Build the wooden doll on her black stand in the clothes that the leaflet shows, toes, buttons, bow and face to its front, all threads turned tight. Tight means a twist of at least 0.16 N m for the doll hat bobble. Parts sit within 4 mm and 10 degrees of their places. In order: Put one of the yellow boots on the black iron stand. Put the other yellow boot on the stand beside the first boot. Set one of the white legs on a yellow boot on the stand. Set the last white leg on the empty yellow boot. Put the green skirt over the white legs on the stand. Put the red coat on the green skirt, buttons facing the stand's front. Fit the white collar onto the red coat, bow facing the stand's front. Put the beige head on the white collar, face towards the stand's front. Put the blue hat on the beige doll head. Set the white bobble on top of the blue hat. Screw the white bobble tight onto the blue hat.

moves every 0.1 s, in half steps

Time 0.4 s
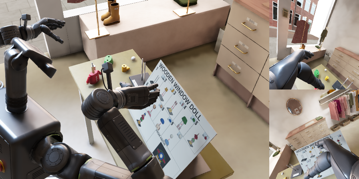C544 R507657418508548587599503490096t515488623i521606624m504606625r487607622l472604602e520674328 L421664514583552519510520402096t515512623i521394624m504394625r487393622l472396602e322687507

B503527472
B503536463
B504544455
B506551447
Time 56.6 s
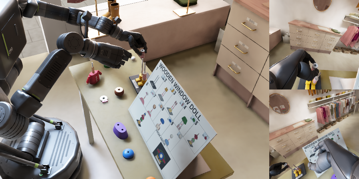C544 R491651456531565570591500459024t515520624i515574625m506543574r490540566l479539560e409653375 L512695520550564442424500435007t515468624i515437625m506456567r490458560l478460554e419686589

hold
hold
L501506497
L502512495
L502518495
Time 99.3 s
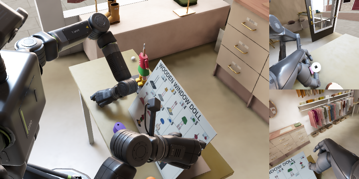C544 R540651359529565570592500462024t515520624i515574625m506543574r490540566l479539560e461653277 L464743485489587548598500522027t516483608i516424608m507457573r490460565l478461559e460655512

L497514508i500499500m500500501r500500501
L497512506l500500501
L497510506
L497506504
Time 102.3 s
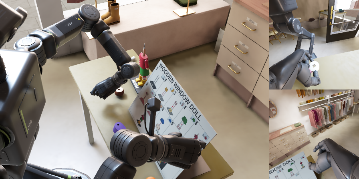C544 R540651360529565570592500462024t515520624i515574625m506543574r490540566l479539560e460653277 L461729484471588538580500560020t517478606i517430608m506456568r490458560l478460554e448650520

L491466487500460500500
L493466486500460500500
L496466488500460500500
L502468490500460500500
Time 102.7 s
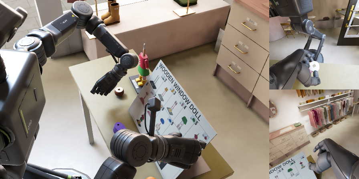C544 R540651360529565570592500462024t515520624i515574625m506543574r490540566l479539560e460653277 L460723481462588530562500578020t517478606i517430608m506456568r490458560l478460554e440648524

L508470494500460500500
L512470496500460500500
L515470499500460500500
L517472498500460500500
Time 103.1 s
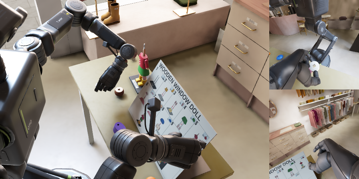C544 R540651360529565570592500462024t515520624i515574625m506543574r490540566l479539560e460653277 L462717480455588518538500593020t517478606i517430608m506456568r490458560l478460554e433647527

L518472500500460500500
L517474502500460500500
L518476504500460500500
L519476506500460500500
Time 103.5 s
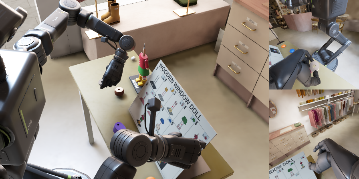C544 R540651360529565570592500462024t515520624i515574625m506543574r490540566l479539560e460653277 L465712480452588505511500599020t517478606i517430608m506456568r490458560l478460554e427647529

L519476506500460500500
L519476506500460500500
L517476507500460500500
L517478507500460500500
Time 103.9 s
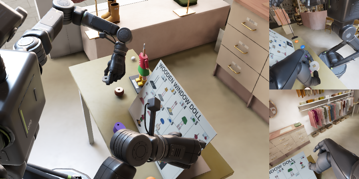C544 R540651360529565570592500462024t515520624i515574625m506543574r490540566l479539560e460653277 L470707481453587490479500598020t517478606i517430608m506456568r490458560l478460554e420647531

L517478507500460500500
L518478509500462500500
L516480510500462500500
L516480510500460500500
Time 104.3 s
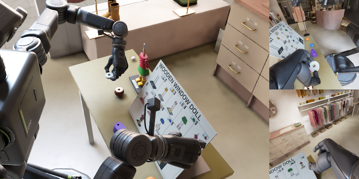C544 R540651360529565570592500462024t515520624i515574625m506543574r490540566l479539560e460653277 L474703482457587477453500588020t517478606i517430608m506456568r490458560l478460554e412648531

L516480510500460500500
L516478510500460500500e458510497
L516478510502460499500e458514497
Re501504502 L516480510502458499500e458516497
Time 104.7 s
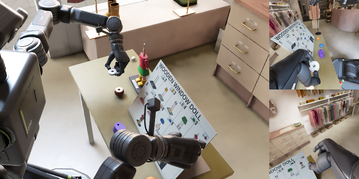C544 R540651360529565570592500462024t515520624i515574625m506543574r490540566l479539560e461654277 L478700484465587466430500571020t517478606i517430608m506456568r490458560l478460554e404649531

L516480510499460498500
L515480510499460498500
L513482511500460500500
L515480512500460500500
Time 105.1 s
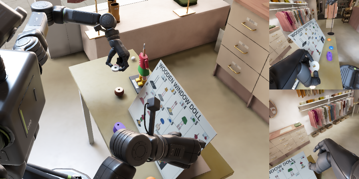C544 R540651360529565570592500462024t515520624i515574625m506543574r490540566l479539560e461654277 L482696486477587457412500548020t517478606i517430608m506456568r490458560l478460554e396651531

L515480512500460500500
L515480510500460500500
L515482510500460500500
L515482510500460500500
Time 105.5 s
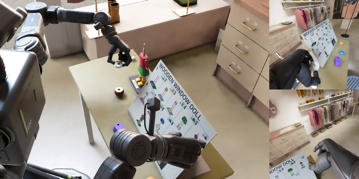C544 R540651360529565570592500462024t515520624i515574625m506543574r490540566l479539560e461654277 L485693488488587453403500526020t517478606i517430608m506456568r490458560l478460554e390652530

L515480512500460500500
L515480512500460500500
L515480512500460500500e485504497
L515482510500460500500
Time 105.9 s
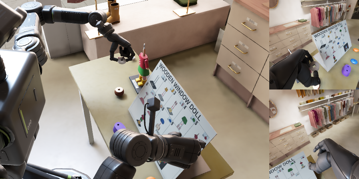C544 R540651360529565570592500462024t515520624i515574625m506543574r490540566l479539560e461654277 L489689492503587451400500494020t517478606i517430608m506456568r490458560l478460554e387651529

L515480512500460500500
L515480512500460500500
L515482512500460500500
L515482512500460500500
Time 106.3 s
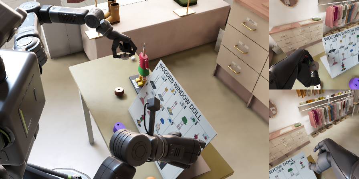C544 R540651360529565570592500462024t515520624i515574625m506543574r490540566l479539560e461654277 L493685495517587454406500467020t517478606i517430608m506456568r490458560l478460554e386651528

L515480512500460500500
L515482512500460500500
L516480514500460500500
L516482514498460501500
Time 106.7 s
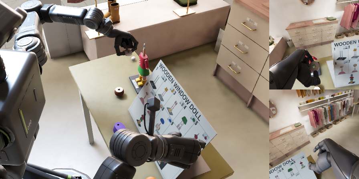C544 R540651360529565570592500462024t515520624i515574625m506543574r490540566l479539560e461654277 L497682498529587461419500442020t517478606i517430608m506456568r490458560l478460554e388649529

L518480513498460501500
L518482513500460500500
L519480515500458500500
L520482517500458500500
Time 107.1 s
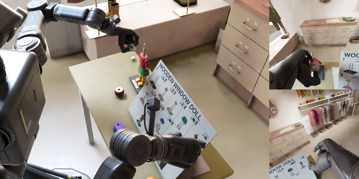C544 R540651360529565570592500462024t515520624i515574625m506543574r490540566l479539560e461654277 L501678501539587470438500421020t517478606i517430608m506456568r490458560l478460554e396648531

L520482517500460500500
L521482518501460502500
L521482518501460502500
L523484517500460500500
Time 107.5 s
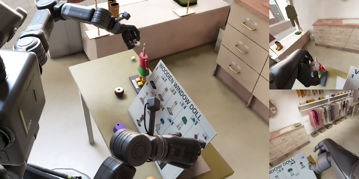C544 R540651360529565570592500462024t515520624i515574625m506543574r490540566l479539560e461654277 L505675506545587482463500407020t517478606i517430608m506456568r490458560l478460554e407646531

L524484519500460500500
L525486523500460500500
L526492525500460500500
L526500525500460500500
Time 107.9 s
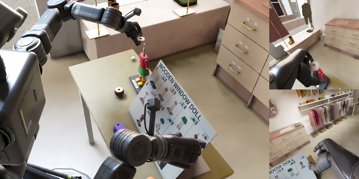C544 R540651360529565570592500462024t515520624i515574625m506543574r490540566l479539560e461654277 L511673511549587495490499400020t517478606i517430608m506456568r490458560l478460554e420645530

L523514522503460501500e558492490
L517526516503464501500e551492489
L511528508502474499500
L503526501500484500500
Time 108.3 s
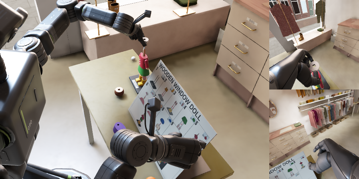C544 R540651360529565570592500462024t515520624i515574625m506543574r490540566l479539560e461654277 L515677515548587506513500401020t517478606i517430608m506456568r490458560l478460554e430644528

L497516499500492500500
hold
L497498499
hold
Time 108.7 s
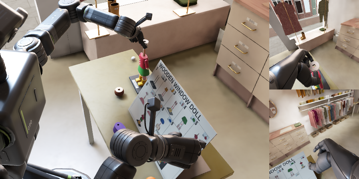C544 R540651360529565570592500462024t515520624i515574625m506543574r490540566l479539560e461654277 L515680516548587509518500402020t517478606i517430608m506456568r490458560l478460554e431644528

hold
L499508498501500502500
L498520496
L498532496
L499534498
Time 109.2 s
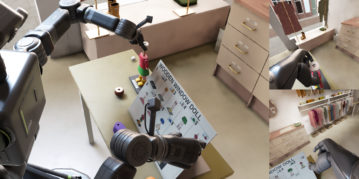C544 R540651360529565570592500462024t515520624i515574625m506543574r490540566l479539560e461654277 L515684515547588509518501402020t517478606i517430608m506456568r490458560l478460554e431645528

L499530498
L497522499
L497522499
L497526499500498500500
